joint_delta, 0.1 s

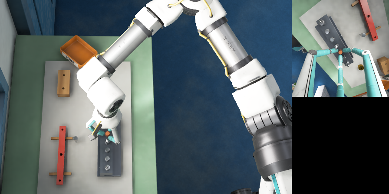R joints -38 117 31 108 -76 70 -79, 467 -338 73, 0 0 -100, 36 -93 0, 19, tips 0 -17 199, 13 8 198, -13 8 198. Torso joints 280. Base. Camera 540 180 1544, -13 -39 -91, -98 18 7

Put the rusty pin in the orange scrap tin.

R496500498500497494501502t500500501i502501501m498501501 B500500500
